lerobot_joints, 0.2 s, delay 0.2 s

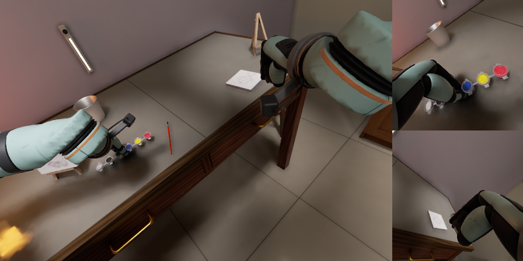R joints 122 44 -74 102 -158 63 -125, 652 100 160, 44 30 -85, 70 48 53, 0, tips 18 37 67, 14 40 105, 5 37 62. L joints -15 101 39 133 -157 109 -88, 483 425 15, 23 -8 -97, -30 -95 1, 0, tips 12 -34 105, 15 -41 105, 6 -37 57. Torso joints 43. Camera 310 45 364, 58 43 -69, 42 -89 -20
{"right_j1.pos": 121.9, "right_j2.pos": 44.4, "right_j3.pos": -74.4, "right_j4.pos": 102.0, "right_j5.pos": -158.4, "right_j6.pos": 63.4, "right_j7.pos": -124.9, "right_grip.pos": 0, "right_thumb_x.pos": 17.8, "right_thumb_y.pos": 37.0, "right_thumb_z.pos": 67.5, "right_index_x.pos": 14.4, "right_index_y.pos": 40.2, "right_index_z.pos": 104.6, "right_middle_x.pos": 5.1, "right_middle_y.pos": 36.8, "right_middle_z.pos": 62.4, "left_j1.pos": -15.3, "left_j2.pos": 101.1, "left_j3.pos": 39.3, "left_j4.pos": 133.4, "left_j5.pos": -156.8, "left_j6.pos": 108.9, "left_j7.pos": -88.4, "left_grip.pos": 0, "left_thumb_x.pos": 12.2, "left_thumb_y.pos": -33.9, "left_thumb_z.pos": 104.7, "left_index_x.pos": 14.6, "left_index_y.pos": -41.5, "left_index_z.pos": 105.0, "left_middle_x.pos": 5.8, "left_middle_y.pos": -37.0, "left_middle_z.pos": 57.2, "t1.pos": 42.7}

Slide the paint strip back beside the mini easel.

{"right_j1.pos": 123.1, "right_j2.pos": 46.0, "right_j3.pos": -74.9, "right_j4.pos": 101.6, "right_j5.pos": -157.9, "right_j6.pos": 65.2, "right_j7.pos": -125.4, "right_grip.pos": 0, "right_thumb_x.pos": 17.8, "right_thumb_y.pos": 37.1, "right_thumb_z.pos": 67.6, "right_index_x.pos": 14.1, "right_index_y.pos": 40.4, "right_index_z.pos": 104.6, "right_middle_x.pos": 5.0, "right_middle_y.pos": 36.1, "right_middle_z.pos": 62.3, "left_j1.pos": -14.5, "left_j2.pos": 113.2, "left_j3.pos": 35.0, "left_j4.pos": 127.4, "left_j5.pos": -148.9, "left_j6.pos": 114.1, "left_j7.pos": -73.7, "left_grip.pos": 0, "left_thumb_x.pos": 13.7, "left_thumb_y.pos": -40.2, "left_thumb_z.pos": 102.9, "left_index_x.pos": 14.6, "left_index_y.pos": -39.4, "left_index_z.pos": 103.9, "left_middle_x.pos": 5.8, "left_middle_y.pos": -37.1, "left_middle_z.pos": 57.1, "t1.pos": 42.7}
